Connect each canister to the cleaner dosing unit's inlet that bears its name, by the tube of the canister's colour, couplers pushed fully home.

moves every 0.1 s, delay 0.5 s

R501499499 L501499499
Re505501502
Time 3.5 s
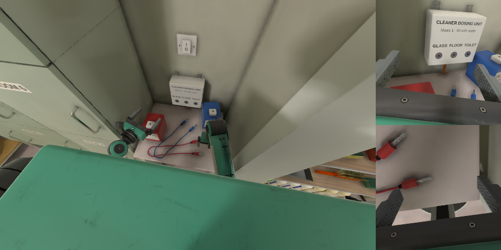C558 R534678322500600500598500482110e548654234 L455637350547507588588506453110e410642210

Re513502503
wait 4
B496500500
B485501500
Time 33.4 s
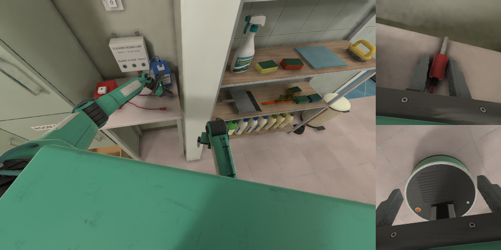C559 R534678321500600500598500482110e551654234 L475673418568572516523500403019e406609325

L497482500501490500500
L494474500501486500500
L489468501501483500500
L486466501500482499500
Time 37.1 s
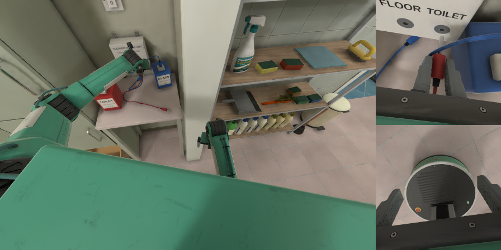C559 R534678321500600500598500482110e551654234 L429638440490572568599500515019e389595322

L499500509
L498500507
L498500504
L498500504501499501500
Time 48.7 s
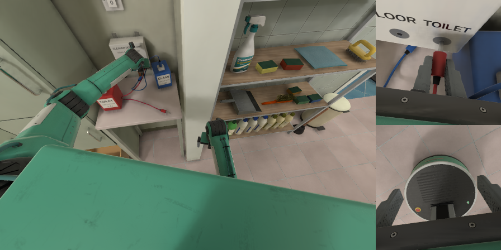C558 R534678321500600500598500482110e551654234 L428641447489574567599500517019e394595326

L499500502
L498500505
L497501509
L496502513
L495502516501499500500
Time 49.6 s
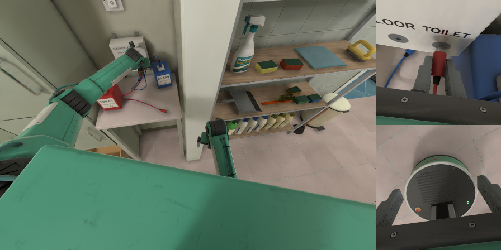C558 R533678322500600500598500482110e551654236 L428641450489574567599500516019e397595329

L494503514501500500500
L494502513
L494502511501500500500
hold
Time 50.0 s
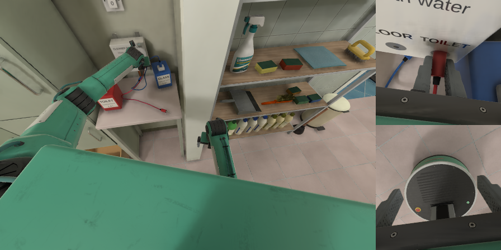C558 R533678322500600500598500482110e550654237 L427641454489574566599500517019e400595332

hold
L496501507
L498500503501500501500
L500499500
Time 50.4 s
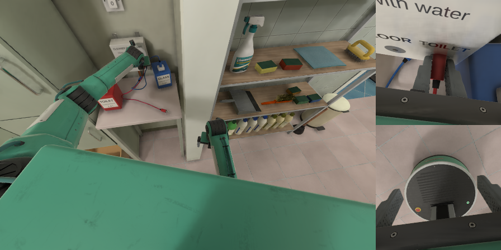C558 R533678322500600500598500482110e550654237 L427641455489575566599500517019e400594332

L502498497501500500500
L502498497
hold
hold
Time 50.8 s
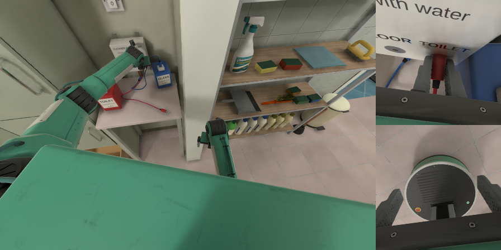C558 R533678322500600500598500482110e550654236 L427641454489575566599500517019e400594331

hold
L502498497500500500532
hold
hold
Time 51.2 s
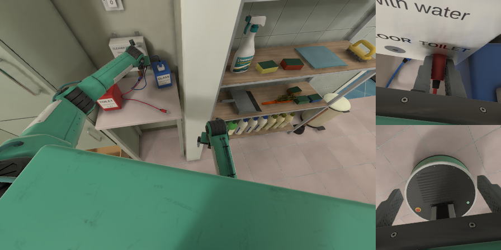C559 R534678321500600500598500482110e551654234 L428641452489574566599500517019e399594329

hold
L500498498
L501495496500502500500
L501490492500505500500
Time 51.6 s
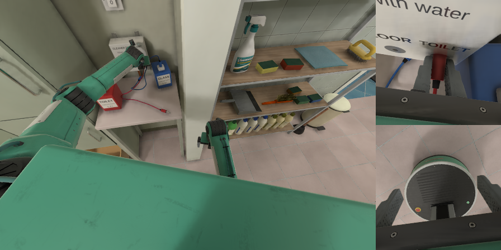C559 R534678321500600500598500482110e551654234 L428641452489575566599500517031e399594329

L502483485500510500500
L503478479500515500500
L505477475500518500500
L507479473500519500500
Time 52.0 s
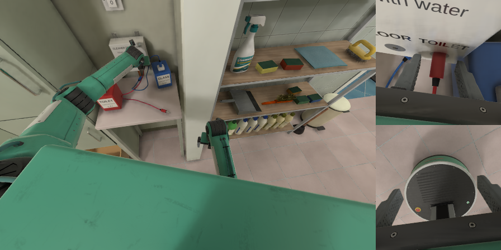C559 R534678321500600500598500482110e551654234 L428641452489574566599500516051e398594329

L509483471499520500500
L511487470499520500500
L513491470500520500500
L515494470500520499500
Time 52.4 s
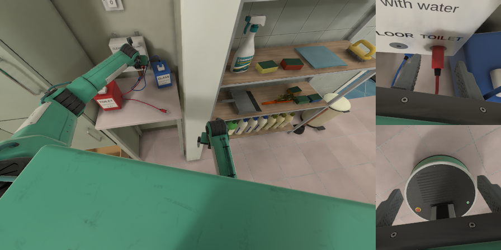C559 R534678321500600500598500482110e551654234 L428634445500574567600500499051e387592323

L516498470499520499500
L517501470499520500500
L518504470500520500500
L518506470500520500500
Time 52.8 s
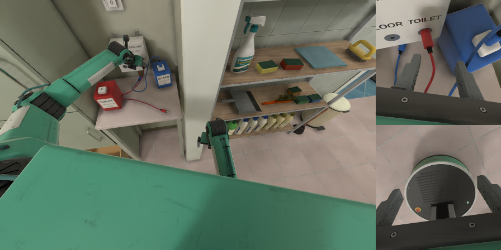C559 R534678321500600500598500482110e551654234 L432628434519575564596501471051e376588315

L518508470500520500500
L519510470499520500500
L519513471499520500500
L518514473500519500500
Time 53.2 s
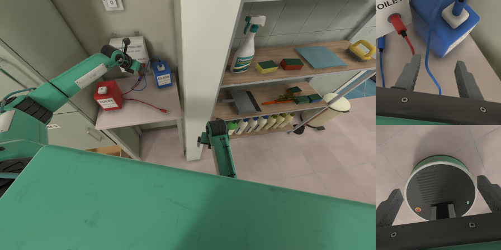C559 R534678321500600500598500482110e551654234 L439627422536575555583500444051e371587310

L518515473500519500500
L518516474500520500500
L517517475500520500500
L517517476499520500500
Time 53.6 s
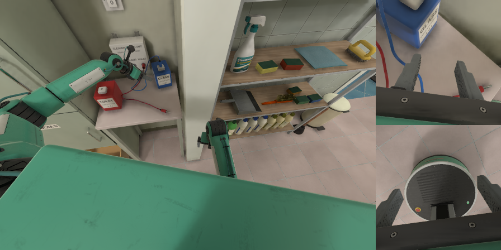C559 R534678321500600500598500482110e551654234 L446632409551575542563500423051e369589307

L515518478499520500500
L514518480500520500500
L513518481500520500500
L511517483500519500500
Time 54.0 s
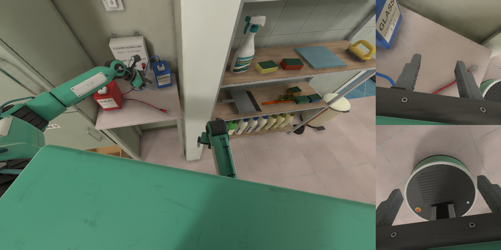C559 R534678321500600500598500482110e551654234 L454639398561575526539501408051e370592306

L509517485500519500500
L508516487500520501500
L506514490500519501500
L504511493500516500500
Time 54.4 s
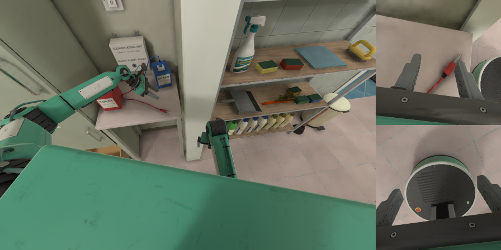C559 R534678321500600500598500482110e551654234 L460647390566575507510500400051e374597308

L502507495500512500500
L501504496500507500500
L501501497500503500500
hold
